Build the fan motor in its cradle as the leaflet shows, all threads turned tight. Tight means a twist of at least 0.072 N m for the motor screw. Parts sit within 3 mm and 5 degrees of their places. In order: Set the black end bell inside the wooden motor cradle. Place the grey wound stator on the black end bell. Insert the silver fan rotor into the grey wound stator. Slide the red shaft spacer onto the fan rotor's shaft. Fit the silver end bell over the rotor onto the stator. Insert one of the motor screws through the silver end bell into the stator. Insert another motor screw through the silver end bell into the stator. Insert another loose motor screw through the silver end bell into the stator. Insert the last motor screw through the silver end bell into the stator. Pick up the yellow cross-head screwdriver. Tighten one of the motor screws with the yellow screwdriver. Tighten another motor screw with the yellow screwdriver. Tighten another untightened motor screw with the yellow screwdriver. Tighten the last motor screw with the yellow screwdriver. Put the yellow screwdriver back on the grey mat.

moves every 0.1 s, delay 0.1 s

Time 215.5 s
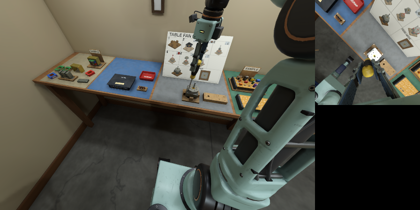C551 R546571369499600501548500588031e547504281

R500500500500447500500
R501500500500446500500
R500500500500447500500e508501502
R499500500500447500500
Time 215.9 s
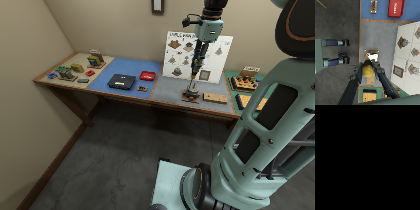C551 R546571369500600500471500596031e549504282

R501499500500446500500
R500500500499445500500
R500500500499447499500
R500500500500446499500
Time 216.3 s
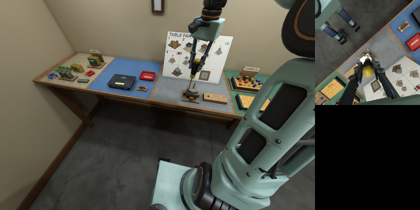C551 R546571369501600499411502545031e551505282

R500500499500446500500
R500500500500447500500
R500500500500447500500
R500500500500446499500e508501499
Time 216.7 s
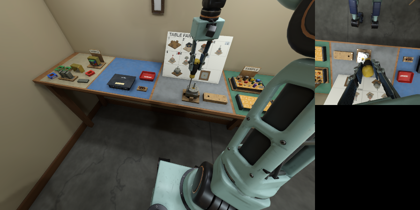C551 R546571369502600500406502467031e553505281

R500500500500447499500
R500500500499446500500
R500499500499446500500
R500499500500446500500
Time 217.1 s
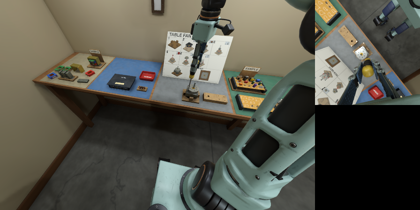C551 R546571369503600501459502409031e556505281

R500500500500447500500
R500500500500447500500
R500500500500446500500
R500500500500450500500e512503500
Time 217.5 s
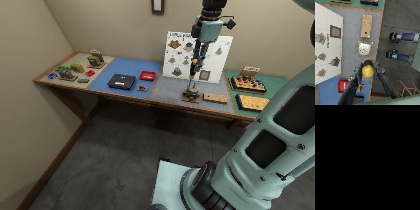C551 R546571369502600503537502407031e560506280

R500501500500469500500
R500503500500489500500
R499504500
R500504500500504500500
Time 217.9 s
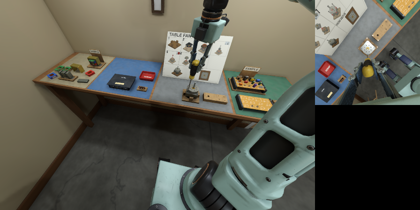C551 R546572369501600503569501428031e562506281

R500503500500523500500
R500503500500544500500
R500503500500554500500
R500502500500555500500
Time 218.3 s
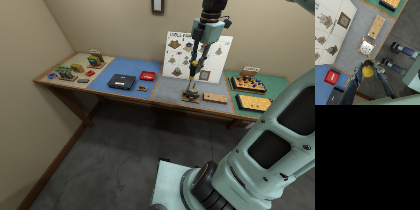C551 R546572369502600503532502405031e559506281

R500502501500556500500
R500502500501556500500
R500502500501557500500
R501502501501556500500
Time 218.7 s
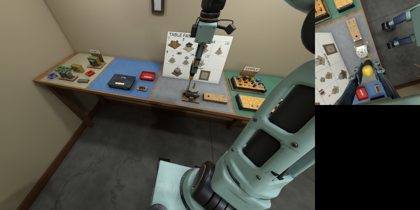C551 R546572369503600501453502412031e555505281

R501502501500556500500
R501502501501556500500e497500501
R500502500501556500500
R501502501501556500500
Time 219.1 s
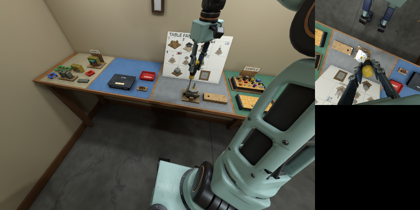C551 R546572369502600500403502475031e553505282

R500502501500556500500
R500502501500556499500
R500502500500555499500
R501502500501556500500
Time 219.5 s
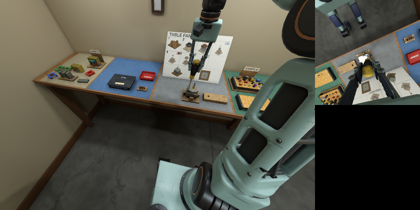C551 R546572369501600499416501554031e550505282

R501502500500557500500
R501502500500557500500
R500502500500556500500
R500502500500555500500
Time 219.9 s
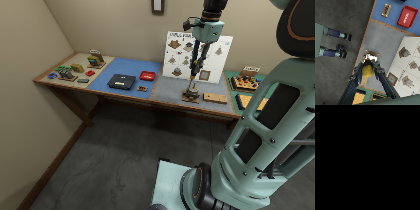C551 R546572369499600500483500599031e548504281

R500502500500556500500
R500502500500556500500
R500502500500556500500
R500502501499553500500e499499499
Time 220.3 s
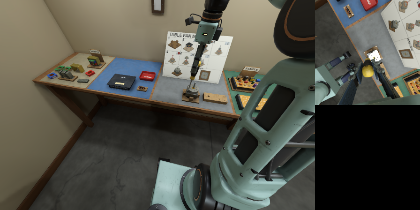C551 R546572369499600502561500579031e546504280

R500502500500533500500
R501502500
hold
hold
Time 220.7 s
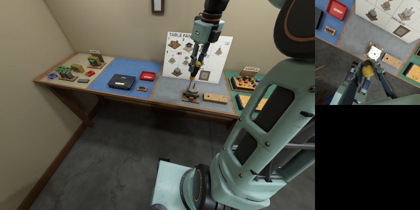C551 R546572369499600502587500550031e546503280

R500499500500494500500
R500496500500484500500
R500495500500468500500
R500497500500455500500
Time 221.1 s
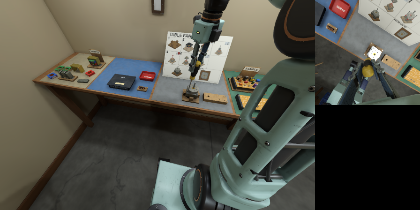C551 R546571369499600502577500564031e547504280

R500500500500448499500
R500500500499446499500
R500500500499447500500
R501500500499446500500
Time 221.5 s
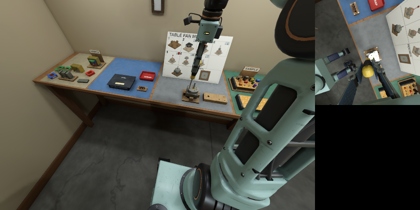C551 R546571369499600500511500599031e548504282

R501500500500446500500
R500499500500447500500
R500500500500447500500e507502500
R500500500500446500500
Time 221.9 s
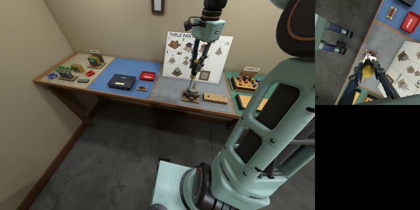C551 R546571369500600499436501576031e550505282

R500500500500446500500
R500500500500446499500
R500500500500447499500
R500500500499446499500
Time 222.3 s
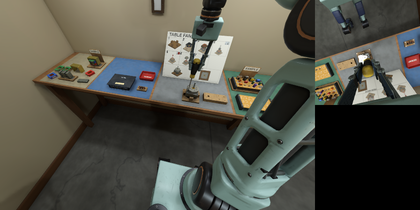C551 R546571369502600500400502506031e552505282

R500500500499447500500
R500500500500447500500
R500499499500446500500e508500497
R500499500500446500500
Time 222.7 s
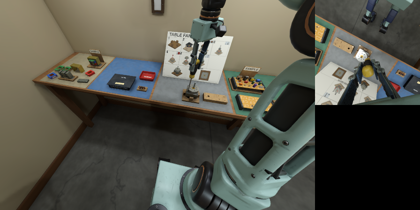C551 R546571369503600501426503433031e554505281

R501500500500446500500
R500500500500447500500
R499500500500446499500
R500500500500446499500
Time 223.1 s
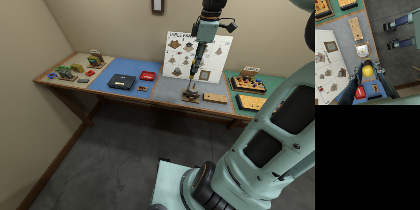C551 R546571369502600502497503400031e557505280

R500500500500446500500e512503500
R500500500500451500500
R501501500500469500500
R500502499
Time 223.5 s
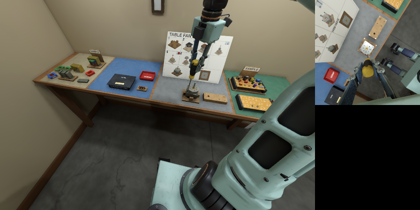C551 R546571369501600504566502425031e561506280

R500504500
R499504500500504500500
R499503501500523500500
R500503501500543500500
